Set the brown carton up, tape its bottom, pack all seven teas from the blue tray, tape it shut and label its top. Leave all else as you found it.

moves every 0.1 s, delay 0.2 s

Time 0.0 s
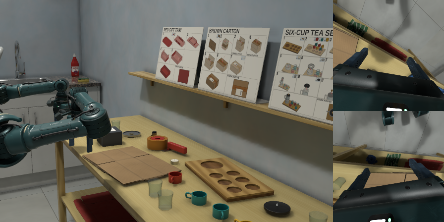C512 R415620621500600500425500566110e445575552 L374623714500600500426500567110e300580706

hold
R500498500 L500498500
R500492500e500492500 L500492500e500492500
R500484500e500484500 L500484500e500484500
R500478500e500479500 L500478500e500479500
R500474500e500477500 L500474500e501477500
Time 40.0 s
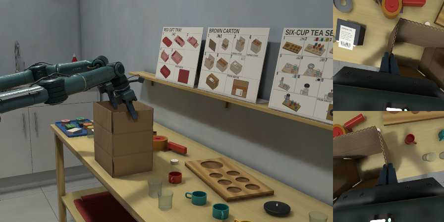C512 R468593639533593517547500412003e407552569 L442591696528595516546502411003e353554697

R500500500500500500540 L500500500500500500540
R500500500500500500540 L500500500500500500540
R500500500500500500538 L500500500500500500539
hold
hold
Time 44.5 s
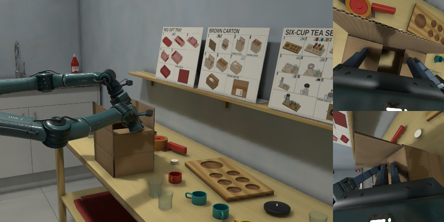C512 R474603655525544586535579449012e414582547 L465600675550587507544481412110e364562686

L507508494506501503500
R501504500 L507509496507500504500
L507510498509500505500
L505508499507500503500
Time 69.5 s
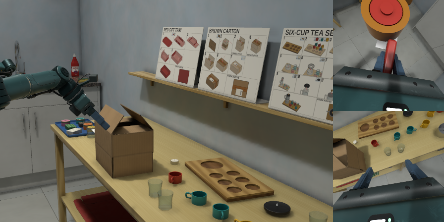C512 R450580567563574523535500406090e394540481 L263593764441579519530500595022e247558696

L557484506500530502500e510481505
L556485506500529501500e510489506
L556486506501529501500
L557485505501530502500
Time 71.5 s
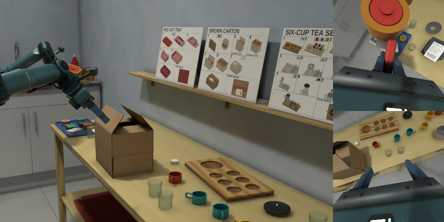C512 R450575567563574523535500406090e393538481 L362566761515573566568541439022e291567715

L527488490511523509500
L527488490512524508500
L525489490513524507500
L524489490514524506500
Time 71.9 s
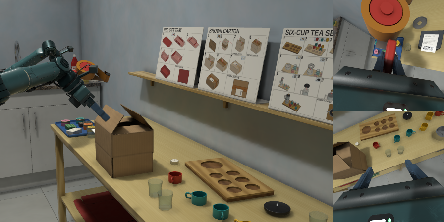C512 R450573567563574523535500406090e393538482 L377561756530566568529562427022e298567716

L524488489514524506500
L523488488514524505500
L523488488514524504500
R499499501 L522488488514524503500
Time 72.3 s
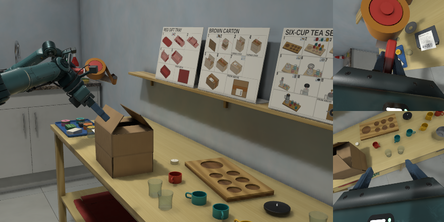C512 R450573567563574523535500406090e393538482 L386557752546558567500576435022e298566716

R499499512500497499500 L521488488513523502500
R499499525499492497504 L519489488512521501500
R498499542498488496500 L517490490511519500500
R497499555497484495500e518485535 L516491490510518499500
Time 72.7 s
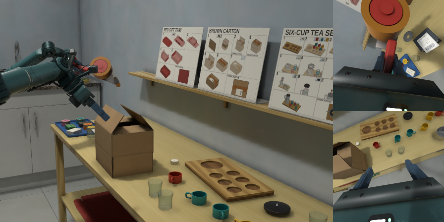C512 R450573569563574524537500407090e394537483 L395552747565549558474586457022e297566716

R496499562497482494500e518485541 L515491490509517498500
R496498563497482494505e517489542 L514490490508517498500
R496498562498482494500e516493543 L514489489508517498500
R496498562498482494503e514495544 L514489488508517497500
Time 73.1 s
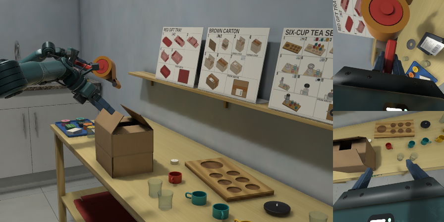C512 R448573594561571537558492419098e403531502 L403548742581540543464592483022e296567716

R496499562498482494500e512497545 L513491488508517497500
R496499562497482494500e510500546 L513491488508518496500
R495499562497482494500e507502547 L513490488508518496500
R495499562498482494505e505505547 L513490488508517497500
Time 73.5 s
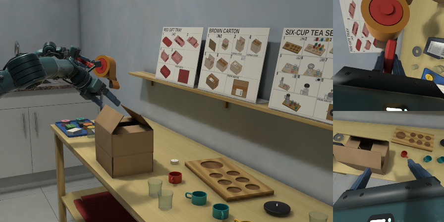C512 R446573621555567550577483438102e408530521 L409544737591534526464593505022e297567716

R495498563498482494500 L513489488508517497500
R496498562498482494503 L512490488507517496500
R495499562498481494500 L512490488507517496500
R496499556498483494500 L511491489507516496500
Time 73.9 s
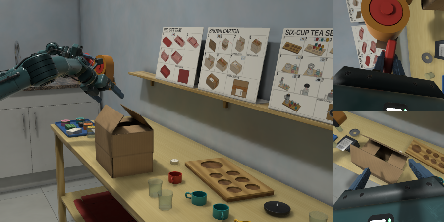C512 R444573645547566559587475458107e409531537 L414541733595529508470592523022e301568716

R498499535499490496500 L507494492504510497500
hold
R500498499 L499498498
L499498499499500499500
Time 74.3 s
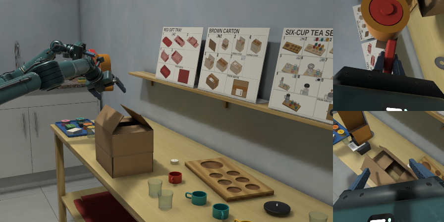C512 R442573667537565567593468479110e408538556 L419538729596525490480590538022e308568715

hold
L500499500498500499500
hold
hold
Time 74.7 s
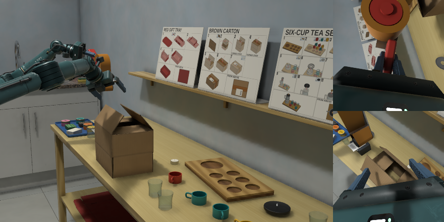C512 R442573667537564567592468479110e408538556 L418538729596525490481590539022e308569715

hold
L500499500
R501499499 L500498501
hold
hold
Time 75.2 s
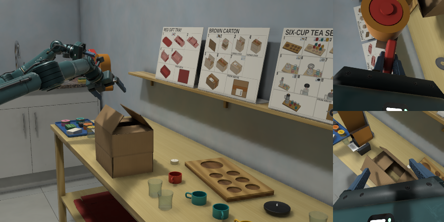C512 R442573667537564567592468479110e408538556 L418538729596525490481590538022e308569715

hold
R506514515500498500500
R511527527500498500497
R509532523
R506527510500502500500
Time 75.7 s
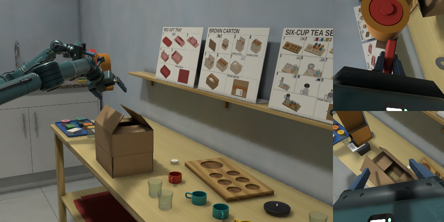C512 R443574669537564567593468480110e408540558 L418537729596525490481590538022e308569715

R507524504498503501500
R509524505497502503492
R509526504500503507500
R507526502505506510492
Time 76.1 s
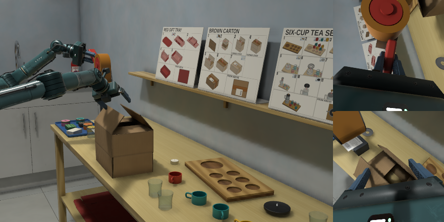C512 R447586676537565566593469479107e406548566 L418537729596525490481590538022e308569715

R502525499510511511500
R498525497513515510492
R496528497512512510500
R497529497511508510495e506511492
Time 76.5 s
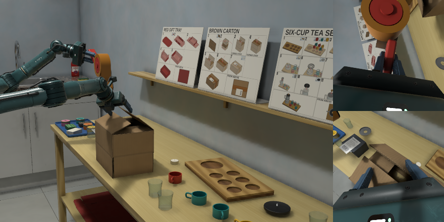C512 R449596677535566567593482469091e407555568 L418537729596525490481590538022e308569715

R498522498
R499512499501501503500
hold
hold
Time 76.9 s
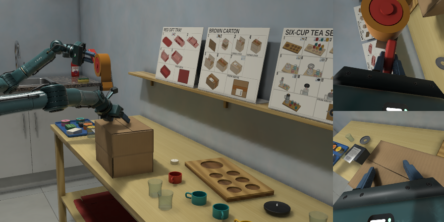C512 R448604676536558573590500456078e409558564 L418537729596525490481590538022e308568715

L517492484
L533485467
L541481458499500499500
L540481459
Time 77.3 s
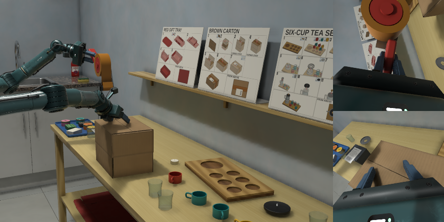C512 R448604676536558573590500456078e409558564 L420536727596525490481590538022e310568715

L538481460
L538482460499500499500
R499508499 L537484458500499500500
L534488456502500501500
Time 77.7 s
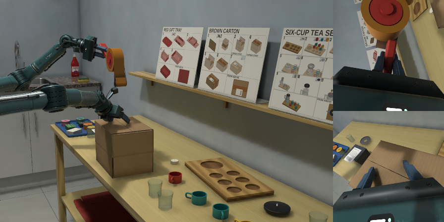C512 R448604676536558573590500456078e409558564 L437529709596525490481590538022e327563710

L530494454506500502500
L526500452509500504500
L523505450511500505500
L521507449512501506500
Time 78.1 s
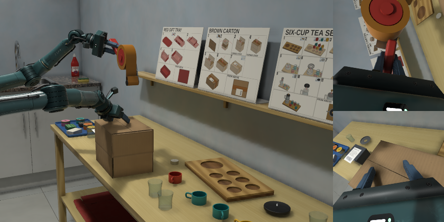C512 R448604676536558573590500456078e409558564 L452524690596528492478588543022e342557702

L521508448512501506500
L521508448512501506500
L521508449512500506500
L520508450513500506500
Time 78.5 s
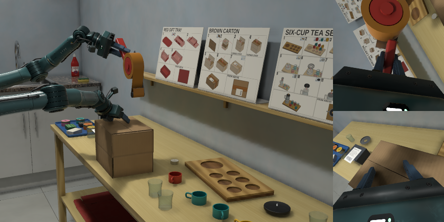C512 R448604676536558573590500456078e409558564 L462527668593538499470575559022e353549691

L520512452514501506500
L519518455515501507500
L518527460517500509500
L516533465518500509500
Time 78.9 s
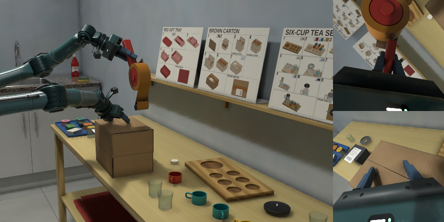C512 R448604676536558573590500456078e409558564 L471532646588547508463558573022e364542673

L516540468519500510500
L515542470519501510500
L512540475518501509500
L509536482515500507500
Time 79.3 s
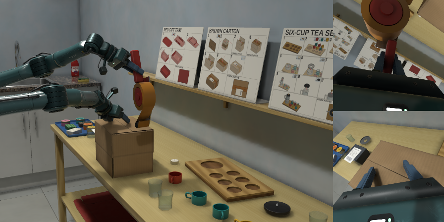C512 R448604676536558573590500456078e409558564 L478546630581555522456529585022e372541651

L505531491511500505500
L502526496507500504500
L501515501503500502500
hold
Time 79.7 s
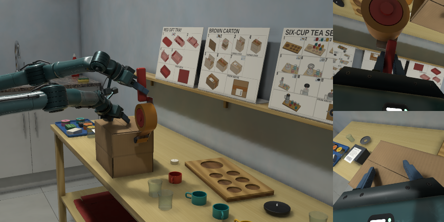C512 R448604676536558573590500456078e409558564 L482563621574557536455503589022e374547631

L500500501500500500500
hold
L500499501
L499499505500500500500
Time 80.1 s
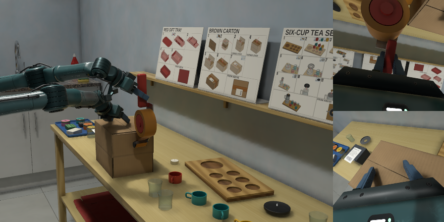C512 R448604676536558573590500456078e409558564 L482567621573557537455499589022e374549630

L496500510
L495500512
L495500512
L497500507
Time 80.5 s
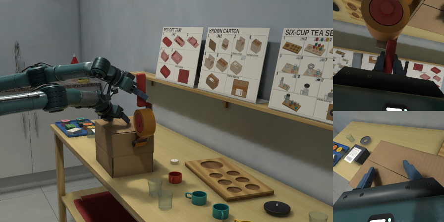C512 R448604676536558573590500456078e409558564 L481567624573557538455499589022e375549635

hold
hold
hold
L499500503
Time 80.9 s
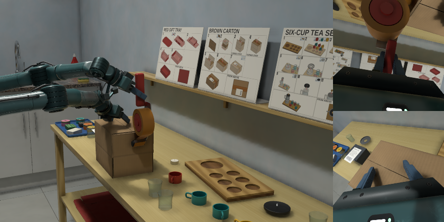C512 R448604676536558573590500456078e409558564 L480567626574557536455501589022e374549642

L498499505
L498494506
L498488508501499501500
L497484508500499500500
L497484509500499500500
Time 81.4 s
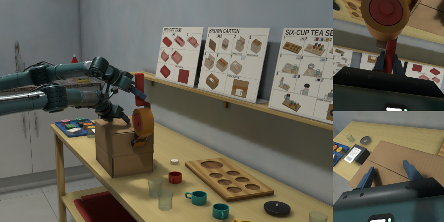C512 R448604676536558573590500456078e409558564 L479566626574557535456502590022e374548643

L497485508500500500500
L497485508501499500500
L498484507501499500500
L498484508500499500500
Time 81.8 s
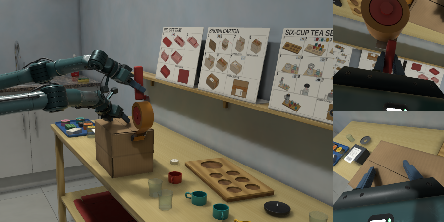C512 R448604676536558573590500456078e409558564 L479560628575558533456506589022e373545646

L497485508500499499500
L497486509499500499500
L497490509498500499500
L496494510497500499500
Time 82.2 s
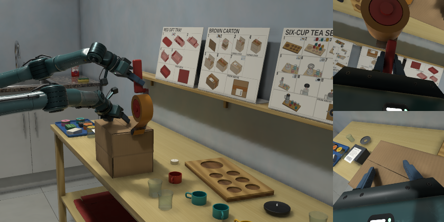C512 R448604676536558573590500456078e409558564 L477553631575557533455508589022e372542647

L494499512497500499500
L494501513497500498500
L494503514e497507521
L495505512498500499500
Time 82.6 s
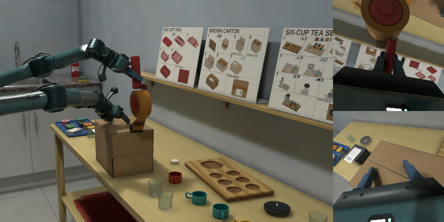C512 R448604676536558573590500456078e409558564 L475550635576557531455512589022e371541654

L497504507
hold
hold
hold
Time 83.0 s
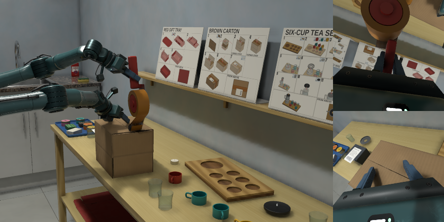C512 R448604676536558573590500456078e409558564 L473551639577556529456515588022e369543661

R491504493499507500500e502495494 L498504509499500500500
R482499486499513500495e504491487 L494503516497500499500
R478495482500514500500e504488486 L492504520
R476492479501513499492 L493504517498500500500
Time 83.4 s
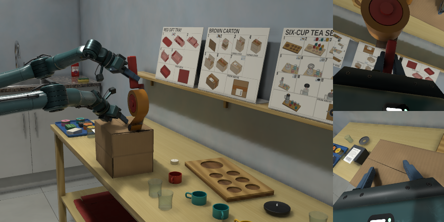C512 R444604673542559569585500448073e410556561 L471551642578556528456517588022e368544665

R471492470500507500500 L494504514498500500500
R468496462498500502492 L495504511498500500500
R470499458497496502500 L494505512
R475500457496494503492e506488460 L494505513498500501500
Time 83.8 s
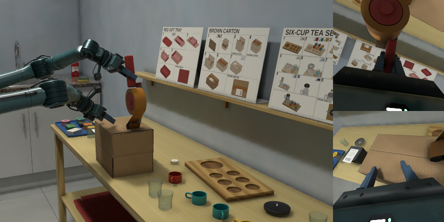C512 R434601663550558564579500439061e412552556 L469550648579555527456520588022e366545671

R489500455495492503500e503484455 L493505515498500501500
R503501452493490504492 L492506516498500500500
R512502450492488505500 L492506517498500500500
R516501451493488505492 L492506519497500500500
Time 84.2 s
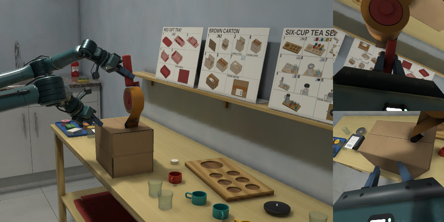C512 R427601643542564565584499446045e414547538 L466550654580555525457523587022e363545677

R520502456494489504500e492492458 L490507522497500500500
R523503462494490503492 L489507524497499499500
R525504474495491502500 L487508528495499499500
R527507485496492502492 L486509532494500498500
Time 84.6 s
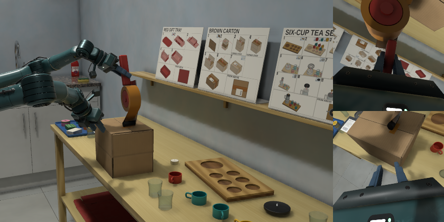C512 R435602623527572563592500461029e412543517 L461551662581554522458529586022e357548686

R529508492497493501500 L485510535494500498500
R529507495498494500492 L484510535494500498500
R529508497498494500500 L485511534494500498500
R529508501498495500497 L485512534494500498500
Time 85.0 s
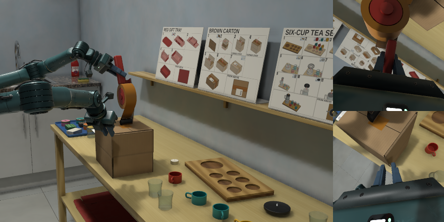C512 R447604617518576562596500471013e412548512 L455552675584552516459540582022e348552696

R528508507499496500500 L485514534493500498500
R527508512500497500497 L484515534493500498500
R526509516 L484516535493500498500
R526508517500499499500 L484517535493499498500
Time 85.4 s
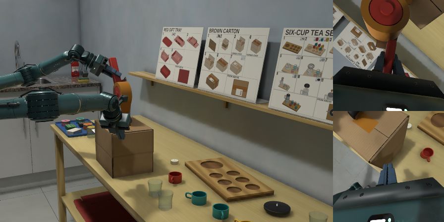C512 R459607618514577562598500478000e415555517 L448554689588547509463554576022e336558706

R523508517501499499500 L485518534493499498500
R519507515501499500500 L485518533493500498500
R513506512 L486518530494500499500
R507504509500500499500 L488518527495500499500
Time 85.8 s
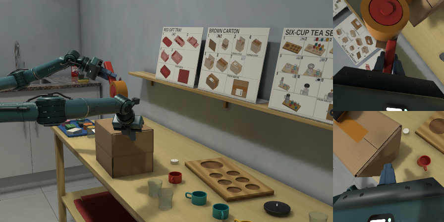C512 R469611626512577563598500480000e417561530 L441558703591541503468568566022e324564711

R502503506 L490518523495500499500
R500503505 L490519523495500499500
R499503505 L489519523495500499500
R499503505 L489518523495500499500
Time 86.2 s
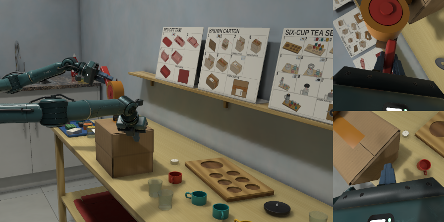C512 R471612629513577563598500481000e417563536 L435562714594535497473578556022e314568714

L494514516498500501500
R500501501
hold
hold
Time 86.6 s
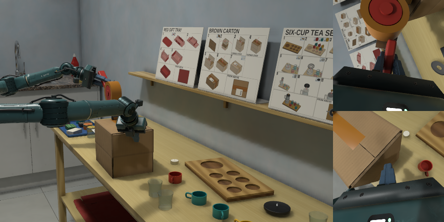C512 R471613631513577563598500480000e416564538 L432566721595530494477584548022e308572715

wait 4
R501501501
hold
hold
R500500500
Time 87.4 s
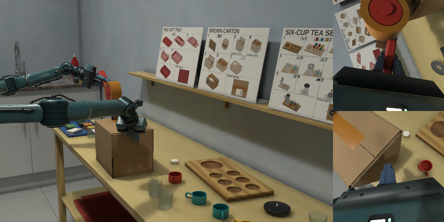C512 R471613631513577563598500480000e416564538 L432566721595530494476584548022e308572715

L499508503503500502500
R499500502 L496510507501500501500
R498501503 L494512511499500501500
R497500504 L494513514499500501500
R498500503 L494513514499500501500
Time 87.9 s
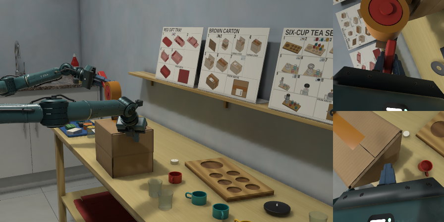C512 R471613631513577563598500480000e416564538 L431567722596529493478585547022e307572715

R498500503 L494513513499500501500
R499501503 L494513513498500500500
R499500502 L494513513498500500500
R499500501 L494513513498500500500
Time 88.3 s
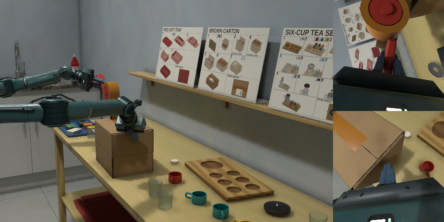C512 R470613632513577563598500480000e416564538 L428570727596525492480589541022e304574715

L494512513498500500500
L494512513498500500500
L494512512498500500500
L495513511498500500500
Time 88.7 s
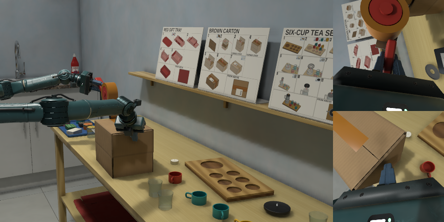C512 R469613633513577563598500480000e416563539 L425574733597520489484593533022e302578714

L495513510497500499500
L496510508496500498500
R500501501 L497509507495500497500
L498510505495500497500
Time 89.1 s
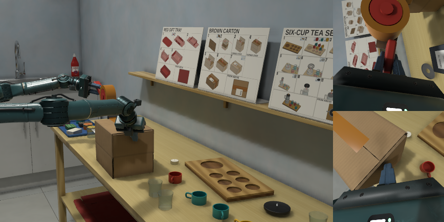C512 R469613633513577563598500480000e416563539 L423579738597520489484594530022e301580714

L499512502495500497500
L501510497496500498500
L504507492497500498500
L505503491
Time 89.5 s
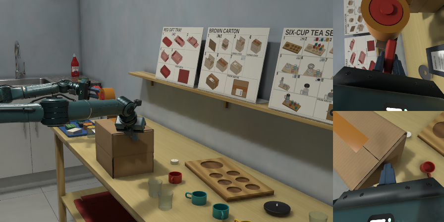C512 R469614633513577563598500480000e416564539 L422584740598516487488596525022e301583713

L504501492
L502499494497500499500
hold
hold
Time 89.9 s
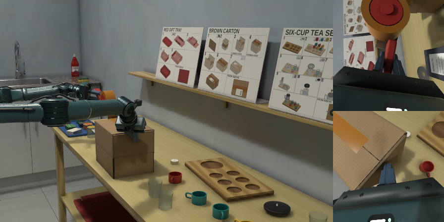C512 R470614633513577563598500480000e416563539 L423587738598516488488596525022e301584713

L503504496
L503509496
L502512495
L502510495
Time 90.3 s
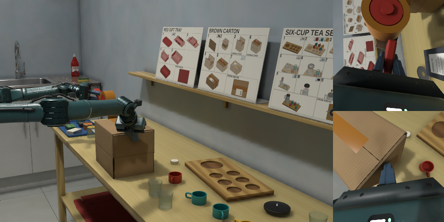C512 R470614632513577563598500480000e416563539 L423587738598516489487596525022e301585713

L502511495e504513496
L503508493498501499500e504513496
L508495483506501504500e503497501
L514478472515501508500
